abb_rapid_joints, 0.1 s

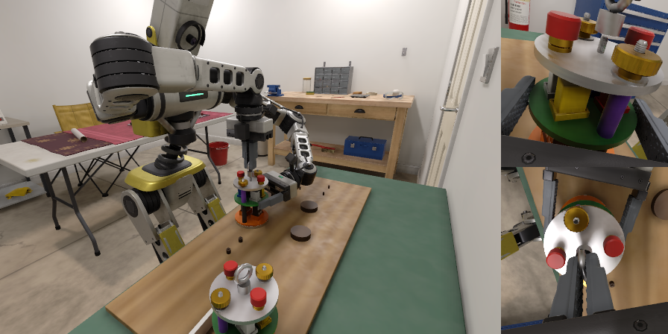R joints 107 26 -98 116 -77 83 -3, 345 -49 184, 0 0 -100, 100 3 0, 6. L joints 58 32 -91 86 -19 54 -110, 346 -47 85, -38 -92 -9, -92 38 0, 94. Torso joints 375. Base. Camera 704 -578 424, -52 77 -36, 83 55 -2
T_ROB_R: MoveAbsJ [106.6,25.8,-98.4,116.0,-77.1,82.9,-3.5], vmax, fine, tool0;
T_ROB_R: g_MoveTo 5.9;
T_ROB_L: MoveAbsJ [57.9,32.5,-91.4,86.3,-18.8,53.9,-110.3], vmax, fine, tool0;
T_ROB_L: g_MoveTo 94.3;
Set_torso [375.1];
Set_base [0.0,0.0,0.0];

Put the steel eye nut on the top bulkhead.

T_ROB_R: MoveAbsJ [106.2,25.7,-98.8,116.1,-77.7,82.5,-3.2], vmax, fine, tool0;
T_ROB_R: g_MoveTo 0.0;
T_ROB_L: MoveAbsJ [57.8,32.5,-91.3,86.5,-18.8,53.9,-110.4], vmax, fine, tool0;
T_ROB_L: g_MoveTo 84.3;
